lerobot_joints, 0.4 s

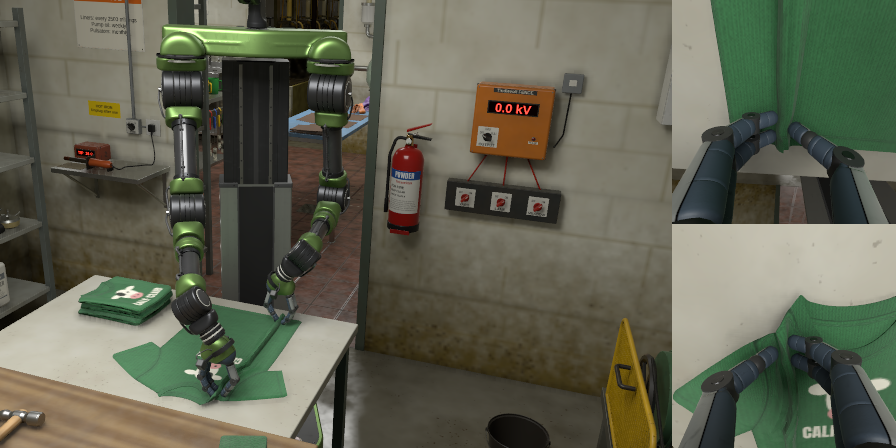R joints -5 28 45 40 -57 103, 637 -116 818, 0 -1 -100, -45 -89 1, 11, tips 0 -15 145, 12 13 147, -12 14 146. L joints -23 -21 103 40 -86 82, 263 65 818, 0 -1 -100, -44 -90 1, 11, tips 0 13 145, 12 -15 146, -12 -15 146. Torso joints 749. Base. Camera 2044 -65 1768, -93 15 -33, 15 99 4
{"right_j1.pos": -4.7, "right_j2.pos": 28.0, "right_j3.pos": 45.2, "right_j4.pos": 40.4, "right_j5.pos": -57.0, "right_j6.pos": 103.4, "right_grip.pos": 9, "right_thumb_x.pos": 0.0, "right_thumb_y.pos": -15.1, "right_thumb_z.pos": 145.4, "right_index_x.pos": 11.5, "right_index_y.pos": 12.6, "right_index_z.pos": 146.9, "right_middle_x.pos": -11.5, "right_middle_y.pos": 14.4, "right_middle_z.pos": 146.4, "left_j1.pos": -23.2, "left_j2.pos": -21.2, "left_j3.pos": 103.0, "left_j4.pos": 40.4, "left_j5.pos": -85.7, "left_j6.pos": 82.3, "left_grip.pos": 9, "left_thumb_x.pos": 0.0, "left_thumb_y.pos": 13.3, "left_thumb_z.pos": 145.5, "left_index_x.pos": 11.5, "left_index_y.pos": -15.1, "left_index_z.pos": 146.3, "left_middle_x.pos": -11.5, "left_middle_y.pos": -15.0, "left_middle_z.pos": 146.2, "t1.pos": 748.6, "forward.pos": 0.0, "left.pos": 0.0, "turn_left.pos": 0.0}

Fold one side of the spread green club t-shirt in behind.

{"right_j1.pos": -4.7, "right_j2.pos": 28.1, "right_j3.pos": 44.6, "right_j4.pos": 40.4, "right_j5.pos": -56.8, "right_j6.pos": 103.1, "right_grip.pos": 0, "right_thumb_x.pos": 0.0, "right_thumb_y.pos": -7.6, "right_thumb_z.pos": 145.5, "right_index_x.pos": 11.5, "right_index_y.pos": 3.9, "right_index_z.pos": 146.5, "right_middle_x.pos": -11.5, "right_middle_y.pos": 7.4, "right_middle_z.pos": 146.4, "left_j1.pos": -23.1, "left_j2.pos": -21.2, "left_j3.pos": 102.5, "left_j4.pos": 40.3, "left_j5.pos": -85.5, "left_j6.pos": 82.1, "left_grip.pos": 0, "left_thumb_x.pos": 0.0, "left_thumb_y.pos": 5.8, "left_thumb_z.pos": 145.5, "left_index_x.pos": 11.5, "left_index_y.pos": -8.8, "left_index_z.pos": 146.4, "left_middle_x.pos": -11.5, "left_middle_y.pos": -9.3, "left_middle_z.pos": 146.3, "t1.pos": 748.1, "forward.pos": 0.0, "left.pos": 0.1, "turn_left.pos": 0.0}
